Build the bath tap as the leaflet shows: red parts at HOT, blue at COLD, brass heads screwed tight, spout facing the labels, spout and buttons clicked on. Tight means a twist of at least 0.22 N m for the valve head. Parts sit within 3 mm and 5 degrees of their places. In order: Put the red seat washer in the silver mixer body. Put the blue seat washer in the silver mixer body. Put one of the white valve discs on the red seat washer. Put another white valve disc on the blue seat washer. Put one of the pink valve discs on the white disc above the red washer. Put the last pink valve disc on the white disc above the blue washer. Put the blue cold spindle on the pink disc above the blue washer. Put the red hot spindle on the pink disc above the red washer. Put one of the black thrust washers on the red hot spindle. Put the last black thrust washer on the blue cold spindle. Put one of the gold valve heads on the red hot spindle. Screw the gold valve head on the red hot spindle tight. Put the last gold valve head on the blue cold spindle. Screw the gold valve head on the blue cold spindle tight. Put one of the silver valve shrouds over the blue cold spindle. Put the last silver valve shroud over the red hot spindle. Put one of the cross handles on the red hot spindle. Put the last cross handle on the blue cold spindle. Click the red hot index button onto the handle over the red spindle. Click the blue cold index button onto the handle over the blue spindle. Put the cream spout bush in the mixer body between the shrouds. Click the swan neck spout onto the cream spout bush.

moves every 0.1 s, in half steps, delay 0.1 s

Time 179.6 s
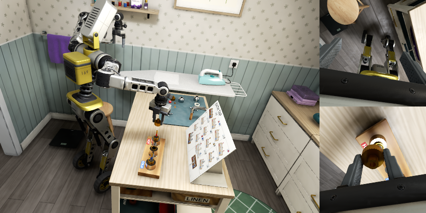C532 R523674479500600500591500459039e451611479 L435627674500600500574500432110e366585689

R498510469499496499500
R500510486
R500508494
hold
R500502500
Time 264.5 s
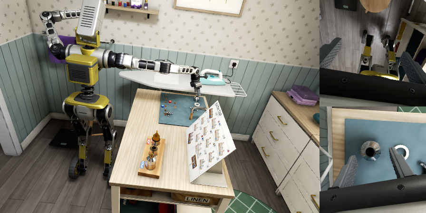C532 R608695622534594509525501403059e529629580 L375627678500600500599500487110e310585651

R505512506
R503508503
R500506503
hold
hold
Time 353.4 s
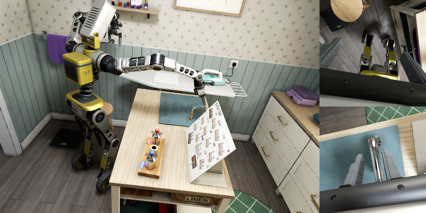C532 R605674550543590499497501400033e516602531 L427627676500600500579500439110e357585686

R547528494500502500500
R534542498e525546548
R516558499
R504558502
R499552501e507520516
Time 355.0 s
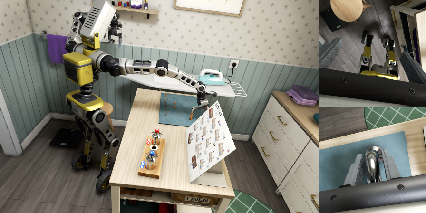C532 R613695549543590498496500400033e523619547 L427629676500600500579500439110e357588686

hold
L500500500
hold
R500500500
hold
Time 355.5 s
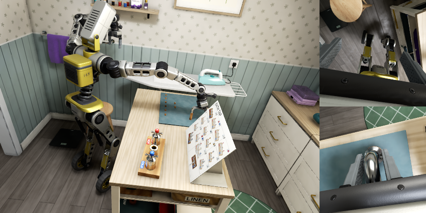C532 R613696550543590498496500400033e523620547 L427630676500600500579500439110e357589686

R500500500500500500476
hold
hold
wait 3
R499478499
R496456498501500501500
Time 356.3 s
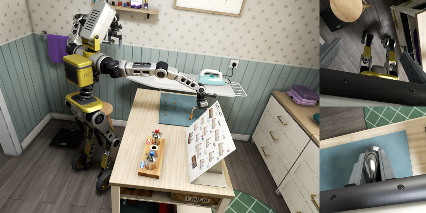C532 R613696550543590498496500400022e523619546 L427631676500600500579500439110e357589686

R485438495
R468434489500498500500
R447440481500496500500e465412459
R432450474499494501500e455410460
R419458469499494501500e445414459
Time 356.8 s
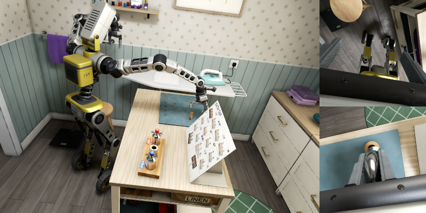C532 R607682547543590499498501400022e517604540 L427631676500600500579500439110e357589686

R409458464500494500500e435416457
R401462461501494501500e428422458
R399468460500492503500
R413482466499492501500
R440500477
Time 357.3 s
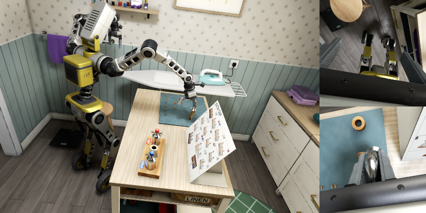C532 R581672537543590502504501400022e497580527 L427630676500600500579500439110e357589686

R466510488500498503500
R486506497
R497500500
hold
hold
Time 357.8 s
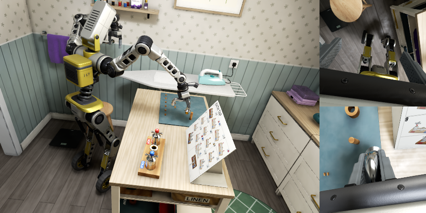C532 R574673535542591503506501400022e494579526 L427630676500600500579500439110e357589686

B500500496
B500500484
B500500466
R499498496 L501500499 B500500450
B500500439
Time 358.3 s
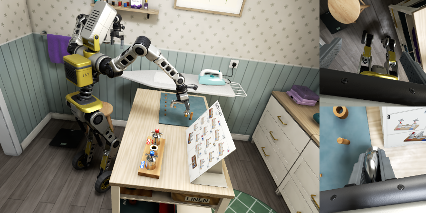C532 R570673519542591499497500400022e489579517 L436631674500600500574500432110e366589689

R497500497 L501500499 B500500434
B500500433
B500500439
B500500450
B500500465
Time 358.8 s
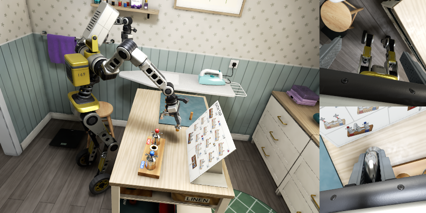C532 R551673481541591490475501403022e472579498 L456630662500600500556500417110e392589693

R500498503 B500500482
R501498504 L497500503
hold
hold
hold
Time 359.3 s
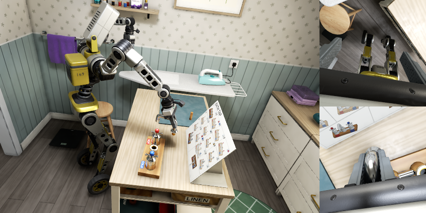C532 R548673477541591488471501404022e470579496 L458631661500600500554500416110e396589693

R493480487
R483460473499496501500
R462456448499494501500
R444468432500490500500
R430484428500488500500
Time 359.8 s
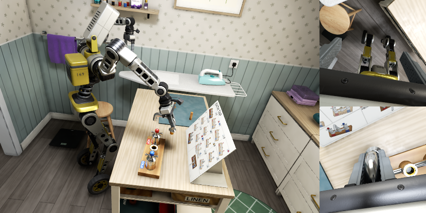C532 R543666469541591489475500403022e463578493 L458631661500600500554500416110e395589693

R420494435500488500500
R411506449501488501500
R411516460500490503500
R427526475500492503500
R452530487
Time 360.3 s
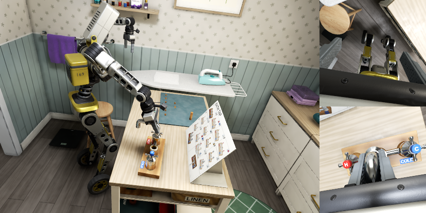C532 R519668454542591494486500401022e438583482 L458630661500600500554500416110e395589693

R475528496500498500500
R487520498
R494512500
R499508499
R500504500
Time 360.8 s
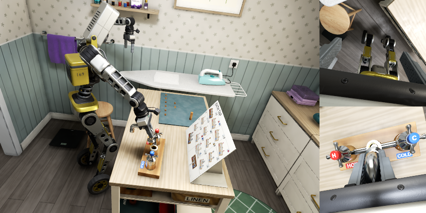C532 R516674453542591495487500401022e437585481 L458630661500600500554500416110e395589693

R500502500
hold
hold
hold
R511504500
R524512499499500501500
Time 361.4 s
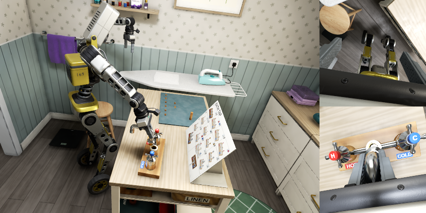C532 R516674453542591495487500401022e437585480 L458630661500600500554500416110e395589693

R526518498
R518518499
R508512500
R501510501
R499510501
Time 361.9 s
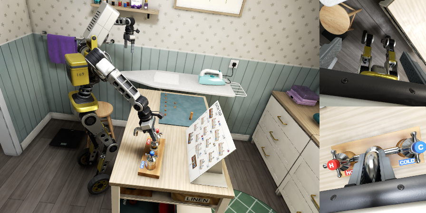C532 R521678453542591494487500401022e443587479 L458630661500600500554500416110e395589693

R499512501
R500518500
R499522499
R499524499
R500522500
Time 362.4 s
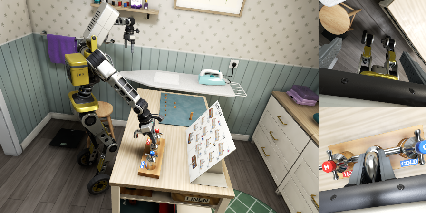C532 R521684453542591494487500401022e445590477 L459630661500600500554500416110e395589693

R500518500
R500520500
R500524500
hold
R499524499
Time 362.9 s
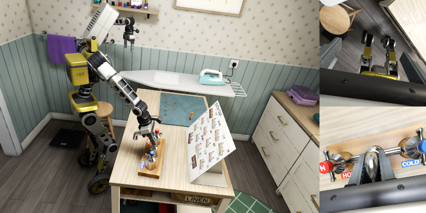C532 R521685453543590494486500401022e445591477 L458631661500600500554500416110e395589693

hold
hold
R500508500
R500496500
R500494500
R499492499
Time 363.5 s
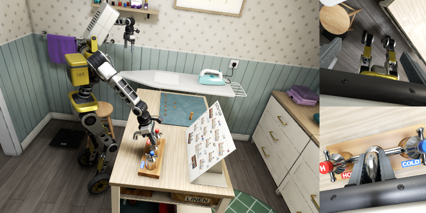C532 R521685453542590494486500401022e445590478 L459630660500600500554500416110e396589693

hold
hold
R500496497501498501510
R501496499501498501507
R499500501
hold
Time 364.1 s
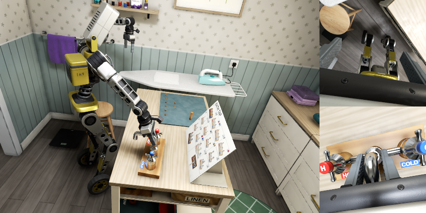C532 R521684453542590494487500401029e445590477 L458630661500600500554500416110e395589693

hold
hold
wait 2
R500480500
R500456500
R499444501
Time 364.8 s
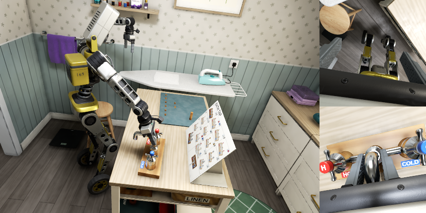C532 R521682453542591495487500401029e443589478 L459630661500600500554500416110e396589693

R499442501
R500442503
R495444510500500503500
R482452539501500513500
R468462574503500524500e481470526
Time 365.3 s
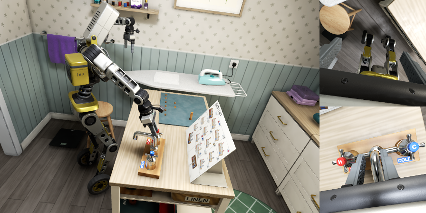C532 R520668454541591494487500401029e439583482 L458630661500600500554500416110e396589693

R457474595506500530500e463504499
R451482597505500531540e462522483
R450490596503500533540e481514488
R451496597503500533540e499512490
R459504585505502528500e508518485
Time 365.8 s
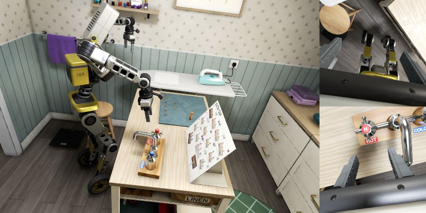C532 R508661480514599498487499401080e433582483 L458630660500600500554500416110e396589693

R470512564504500521500e512522481
R483516538504500513500e512520483
R492516518e509518486
R497512508503500503500e505512490
Re504506496
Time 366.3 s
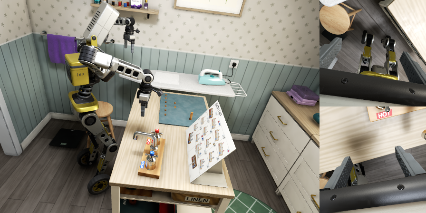C532 R502664492500600500487500401080e435586480 L458630661500600500554500416110e395589693

hold
hold
hold
hold
hold
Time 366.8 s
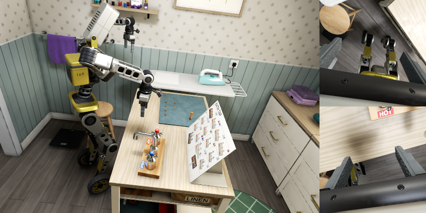C532 R502664492500600500487500401080e435587479 L458630661500600500554500416110e395589693

hold
hold
hold
hold
hold
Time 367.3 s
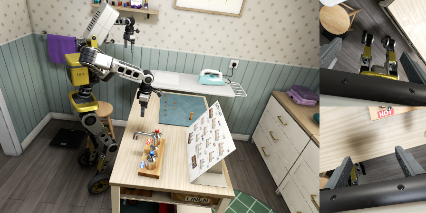C532 R502664492500600500487500401080e435587479 L458630661500600500554500416110e395589693

done
